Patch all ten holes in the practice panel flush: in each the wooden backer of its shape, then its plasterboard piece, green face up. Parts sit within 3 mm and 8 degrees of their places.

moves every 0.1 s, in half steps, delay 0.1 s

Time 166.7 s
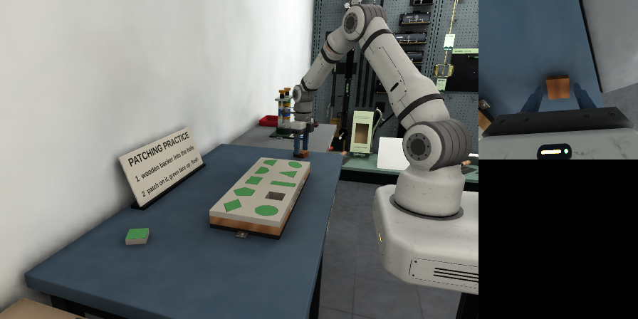C518 R557599570501600499561500579062e584483503

R502452499500500500503
R500464500
R500482500
hold
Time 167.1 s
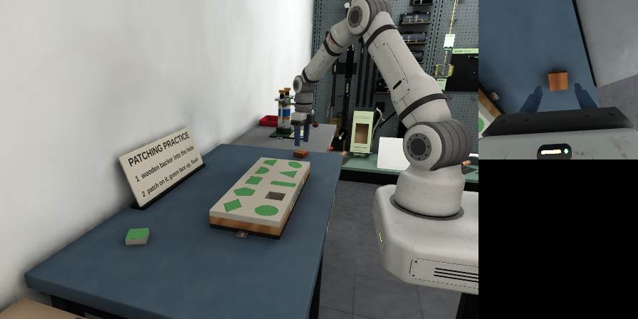C518 R557591570501600499561500579065e586479500

hold
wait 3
R500522500
R500542500
R500548500
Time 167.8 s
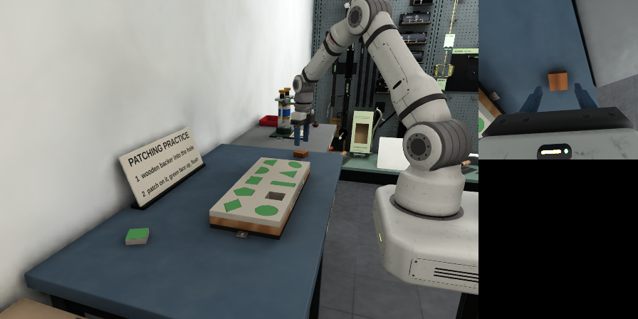C518 R557592570501600499561500579065e585480500

R500540500500500500496
R500524500
R500512500
hold
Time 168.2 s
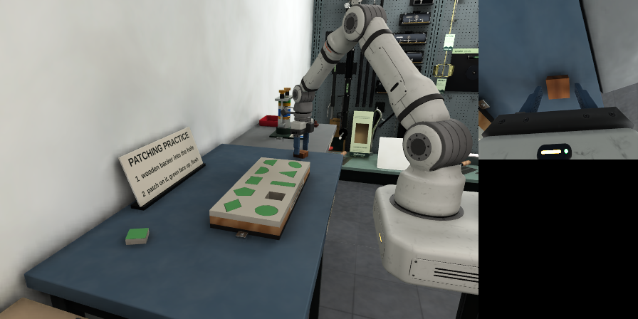C518 R557600570501600499561500579064e584483504

R502498499500500500496
hold
R500500500500500500496
hold
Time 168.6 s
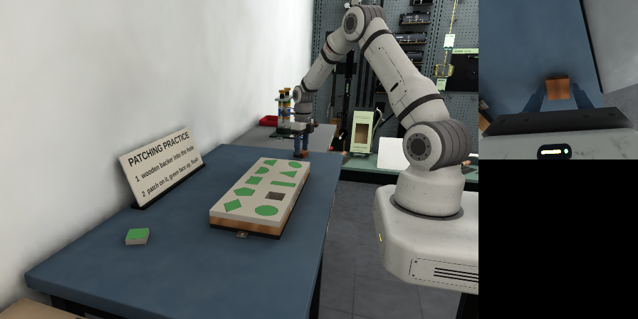C518 R557601570501600499561500579057e584483504

R500500500500500500496
hold
R500498500500500500496
hold
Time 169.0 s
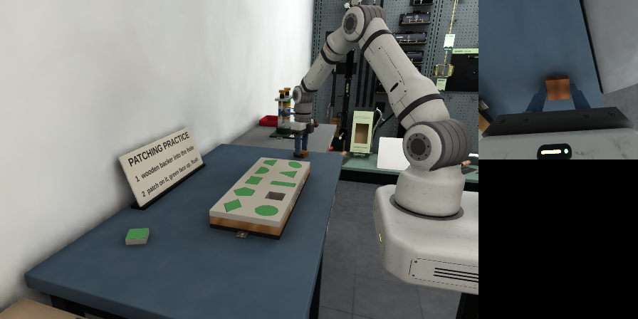C518 R557601570501600499561500579049e584484504

R500496500500498500496
R499480498
R499460494500500500496
R493440477500500500500
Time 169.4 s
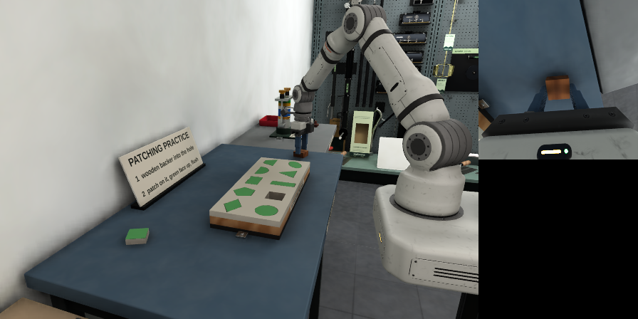C518 R557599570501600499560500580044e584483503

R486434455500498500500
R478442431500494500500
R472456411500494500500
R467474402500494500500
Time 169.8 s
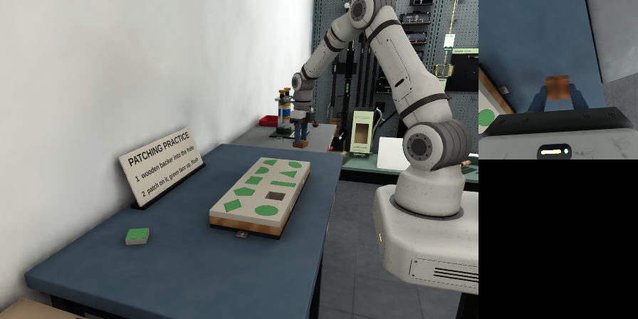C518 R554587561501600500559500581044e586474493

R467488398498492501500
R467496396498492501500
R467498396498492501500
R467498396500492500500
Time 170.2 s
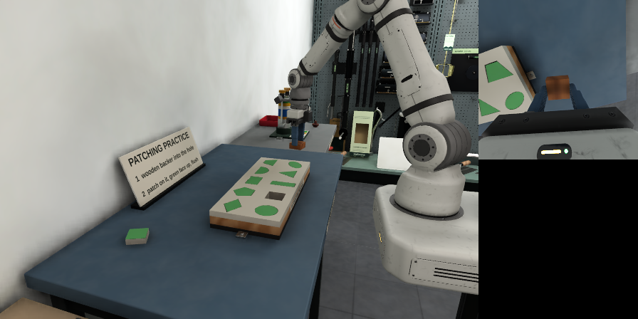C518 R547583540500600500555500584044e586467479

R467500396500494500500
R467500396498494501500
R467500396498492501500
R465498397498492501500
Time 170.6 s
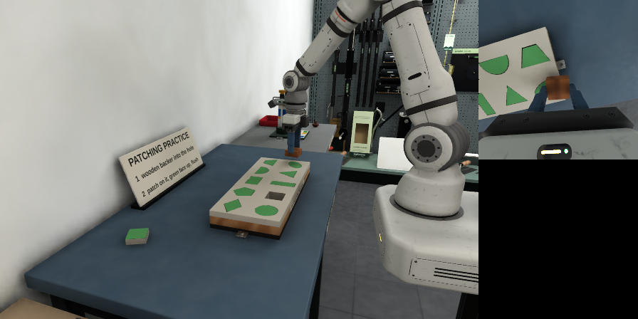C518 R540583518501600500550499586044e586462467

R465498397498492501500
R467500396498492501500
R467500396498494501500
R466500394499494498500
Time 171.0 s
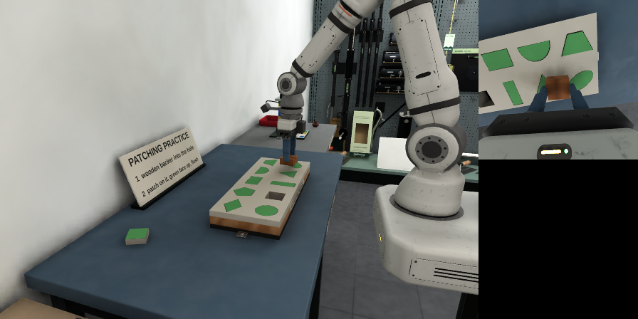C518 R533583496500600500545500589044e586459457

R464500395499492498500
R465500397498492501500
R467500396498494501500
R466500394498494501500
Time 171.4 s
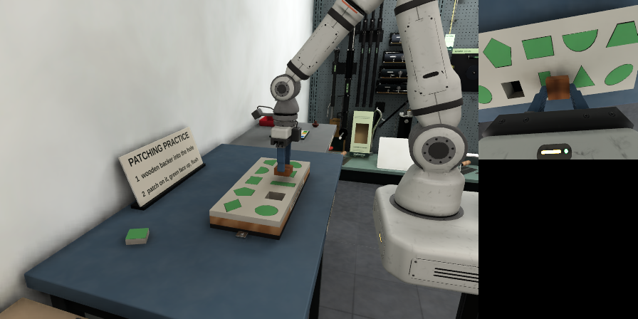C518 R526583475501600501541499591044e585458449

R466502398498492501500
R470508416498494501500
R477512438498496501500
R486516464
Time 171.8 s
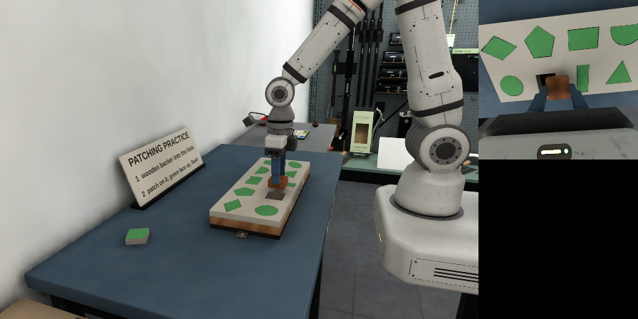C518 R520584454501600501536499593044e583459443

R495516487
R499510498
hold
hold
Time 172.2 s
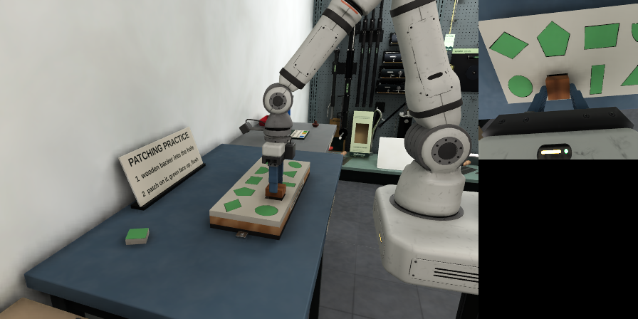C518 R518587450501600500536500593044e580459442

hold
hold
R500502500500498500500
R500504500
R501506502
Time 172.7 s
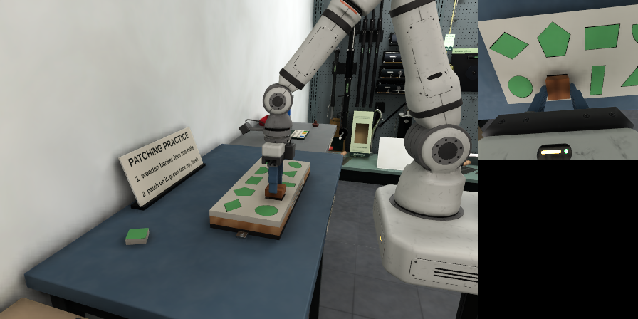C518 R518587450501600500535500594044e579460442

R501508502
R502510499
R502512499
R500510500
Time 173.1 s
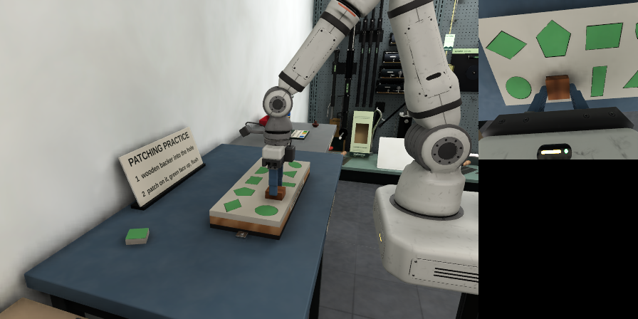C518 R519589450501600500535500594044e578460442

R498510501
R500510500
R500510500
R500508500
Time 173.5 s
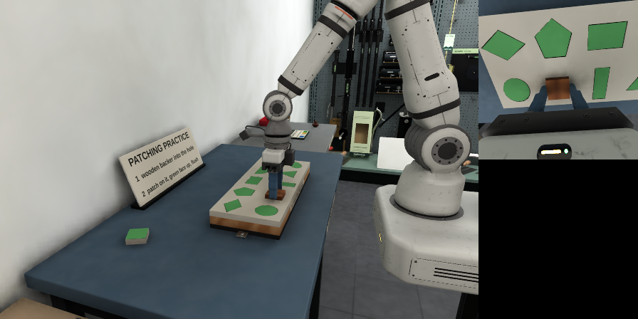C518 R518592450501600500535500594044e576461443

hold
hold
hold
R502500499500500500510
R500500500500500500507
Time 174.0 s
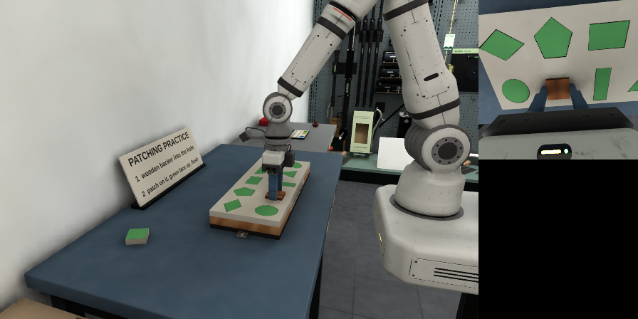C518 R518592450501600500535500594044e575461443

hold
hold
hold
hold
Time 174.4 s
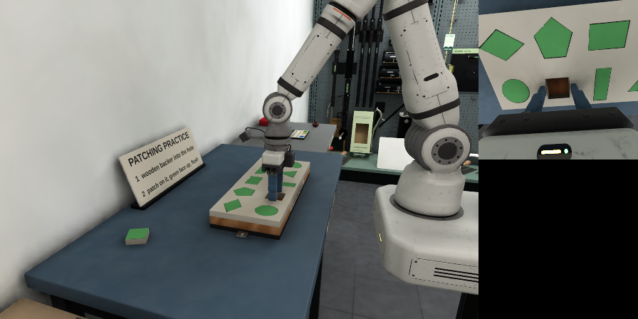C518 R518592450501600500535500594051e575461443

R496490497500500500513
R488472495500498500500
R469464487500494500500
R439470477500490500500
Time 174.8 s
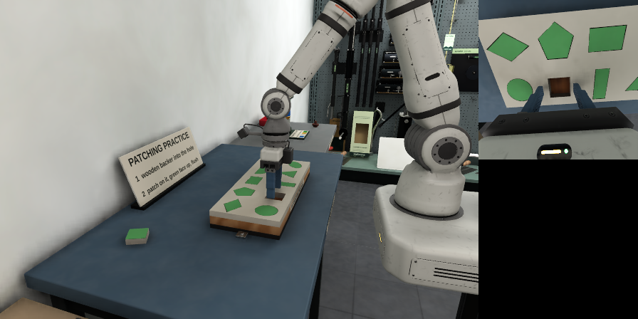C518 R517589449501600500534500594064e577461442

R414482468500488500500
R400494464500486500500
R397498461500484500500
R394500460500484500500
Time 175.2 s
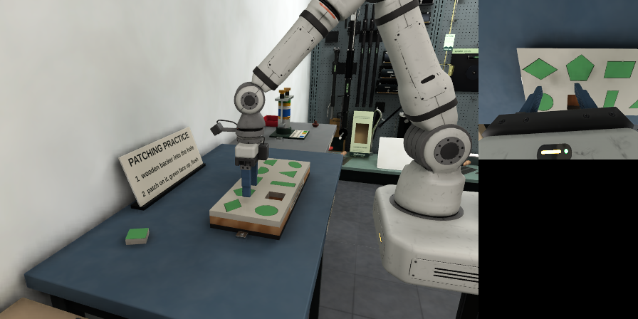C518 R499586443501600500525499597064e569464440

R394500460500484500500
R394500460498484501500
R395500462498484501500
R395500462499484503500
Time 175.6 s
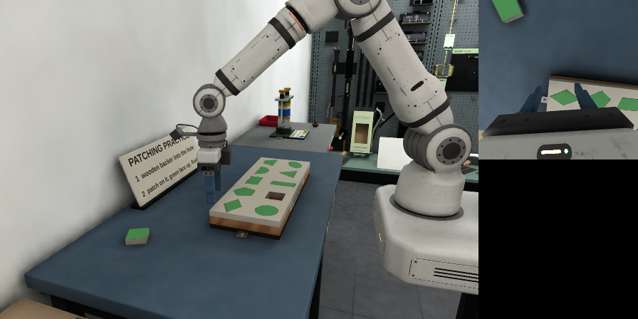C518 R476585434501600500513500599064e553473437

R394500460501484502500
R394500460501484502500
R394502460500484500500
R395504462498484501500
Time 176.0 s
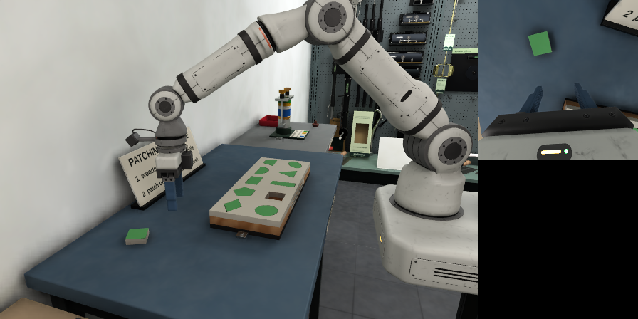C518 R454586426501600501502499600064e539486433

R406508465499484503500
R425514473499488503500
R453518484499492503500
R478518493
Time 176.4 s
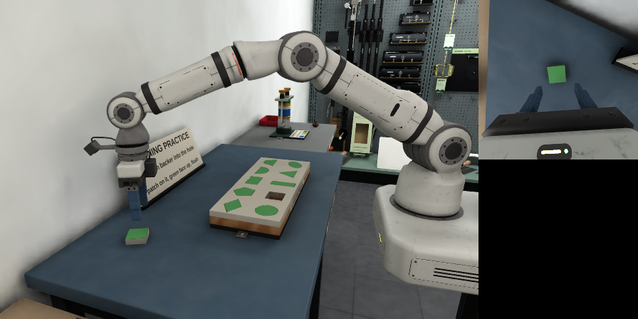C518 R436588420501600500492500600064e525503429

R494512496
R499506498
hold
hold
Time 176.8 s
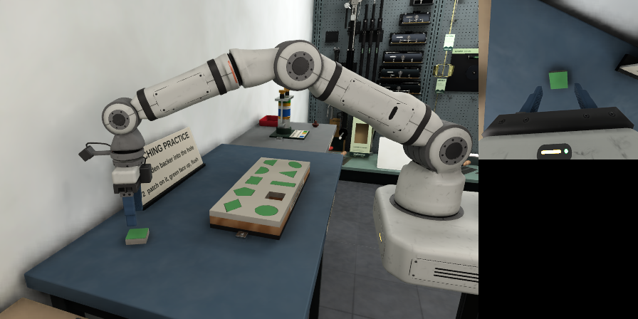C518 R434590419500600500491500600064e523508429

hold
hold
R501524502
R501548502
R500558500
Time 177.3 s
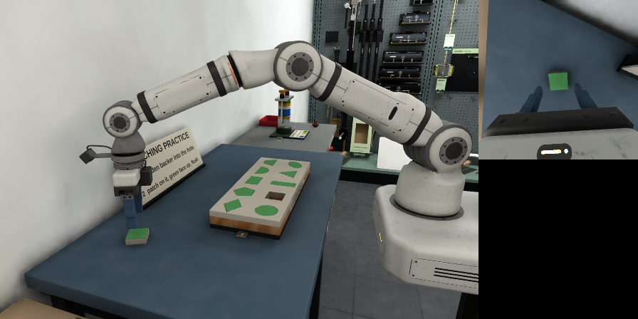C518 R434594419500600500491500600064e523508429

R497546499500500500496
R500528500
R500512500
R503502501500500500496
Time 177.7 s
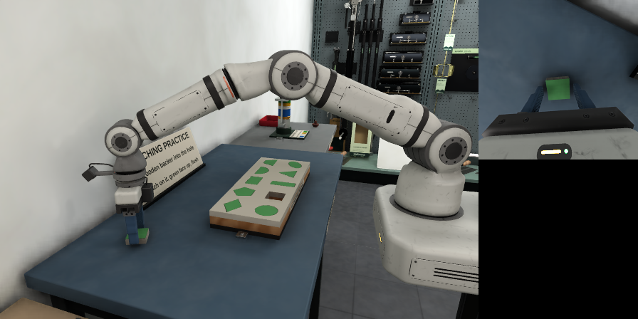C518 R434602419501600500491500600060e521512428

hold
R500498500500500500496
hold
R500500500500500500496
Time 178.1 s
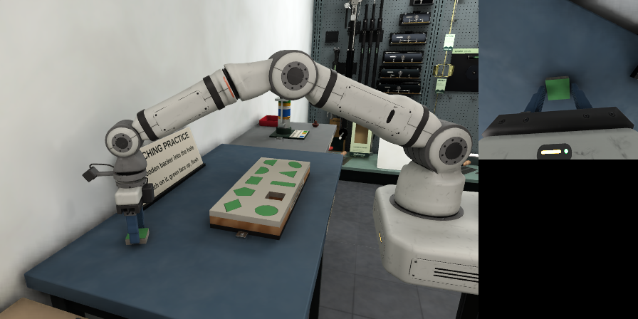C518 R434602419501600500491500600052e521512428

hold
R500498500500500500496
R500498500
R500500500500500500496
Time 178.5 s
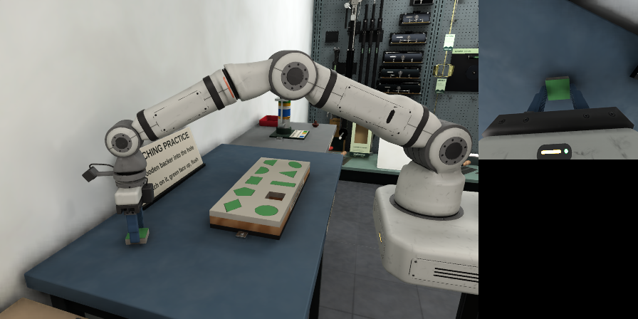C518 R434602419501600500491500600045e521512428

R502496499
R503480501500500500496
R505460502500502500500
R522440509500504500500
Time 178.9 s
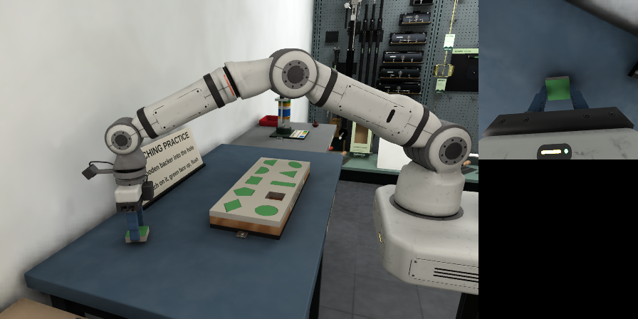C518 R434600419501600500491500600044e521512428

R541434515500506500500
R566440524500510500500
R584456531500514500500
R595472536502514499500
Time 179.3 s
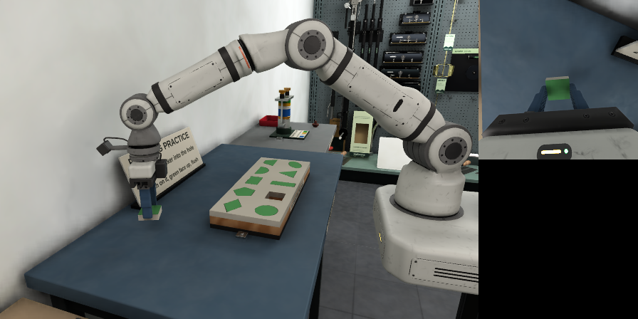C518 R444588423500600500497500600044e529498430

R600484536501514497500
R602494535499516498500
R600498536499516498500
R601498538500516500500
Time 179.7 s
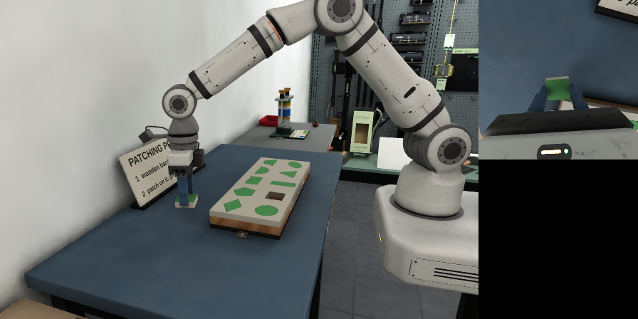C518 R465585430500600500508500600044e543481434

R600500536502514499500
R600500536502516499500
R600500536499516498500
R601498538499516498500
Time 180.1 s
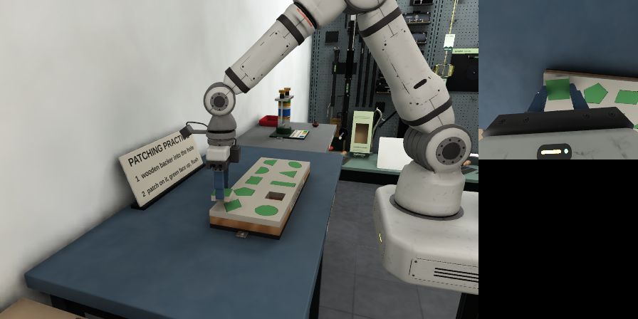C518 R486585438500600500519500598044e557470438

R601498538499514498500
R600500536502514499500
R597504535502514499500
R581508530502512499500
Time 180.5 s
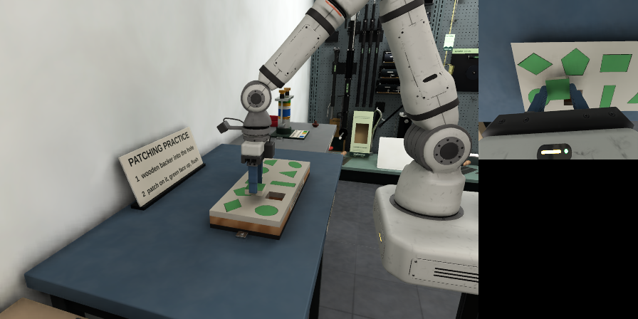C518 R507585446500600500530500596044e572462441

R558514522499510498500
R531516511
R513516504
R503510501
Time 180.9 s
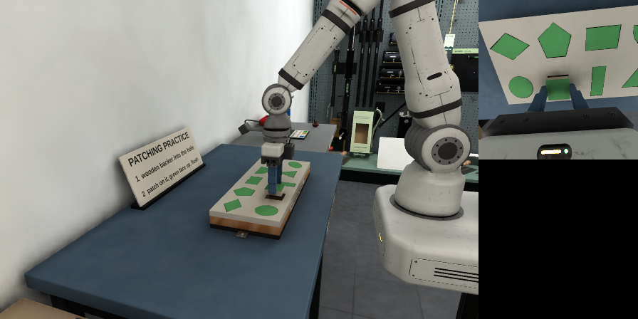C518 R518588450501600500535500594044e579460442

R500504500
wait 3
R500500500
R500504500
R501506502500502500500
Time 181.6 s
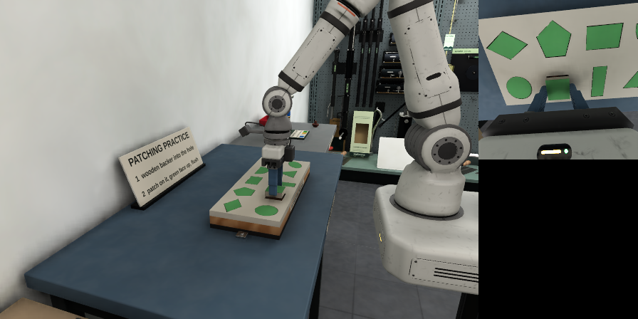C518 R518589450501600500535500594044e578460442

R500508500
R500508500
R500508500
R500508500
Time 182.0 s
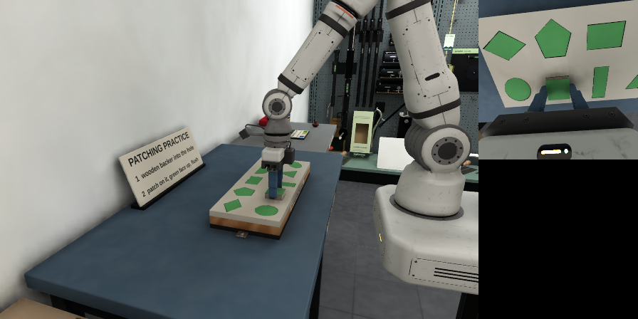C518 R518591450501600500536500593044e577461443

R500510500
R500508500
hold
hold
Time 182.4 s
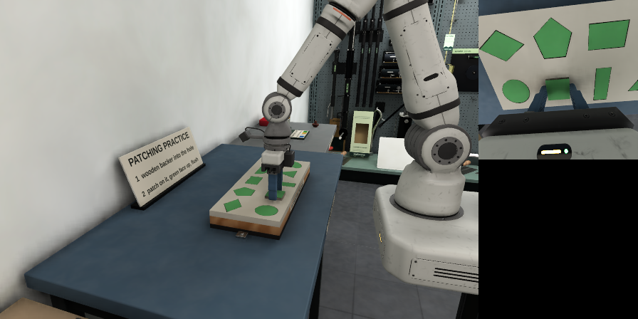C518 R518592450501600500536500593044e575461443

hold
R500500500500500500510
R500500500500500500507
hold
hold
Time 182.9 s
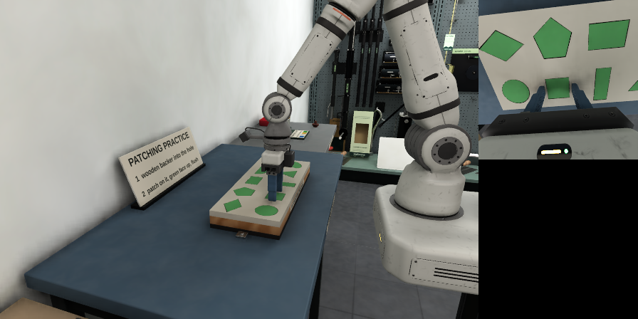C518 R518592450501600500536500593051e575461443

R500488500501500502514
R501468502
R498444505500500500528
R493422513
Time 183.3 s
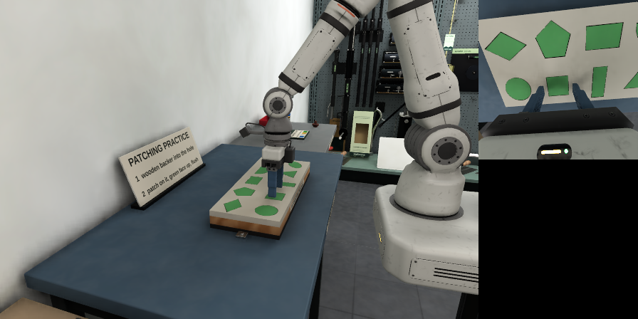C518 R518588450500600500536500593061e578460442

R486408521500500500528
R482398527
R478394532500500500524
R475396535
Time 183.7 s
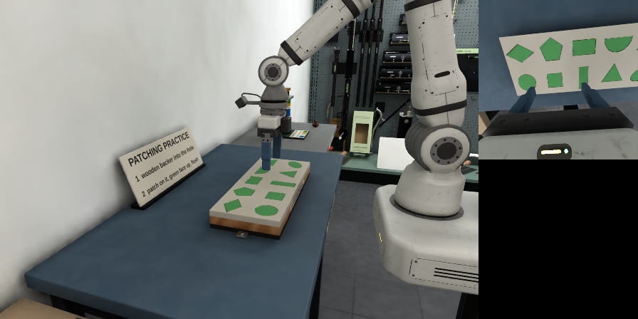C518 R515568455500600500536500593097e589457442

R477408534500500500509
R481426528
R486448521
R491470514
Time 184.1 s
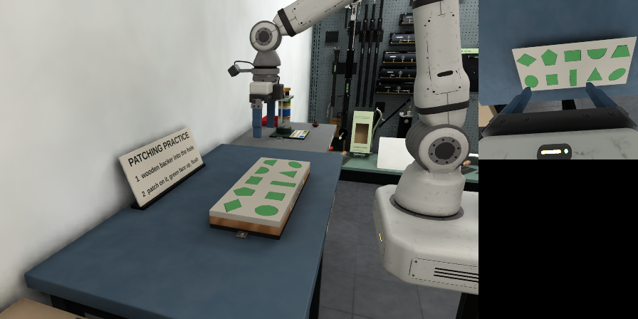C518 R511550461500600500536500593110e594456442

R495486507
R496494502
R498498501
hold
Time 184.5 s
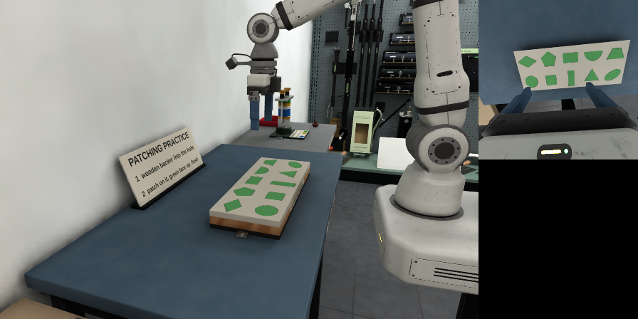C518 R510547462500600500536500593110e594456442

hold
hold
hold
hold
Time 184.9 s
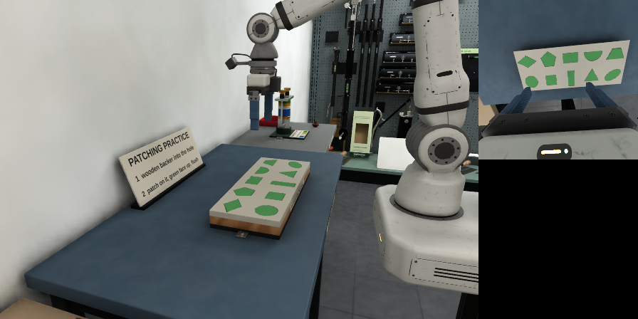C518 R510547463500600500536500593110e594456442

hold
hold
hold
hold
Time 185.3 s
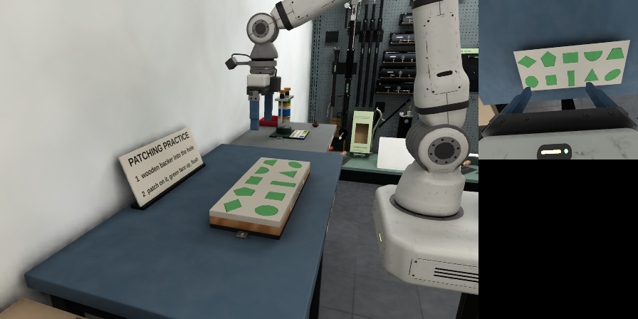C518 R510547463500600500536500593110e594456442

done
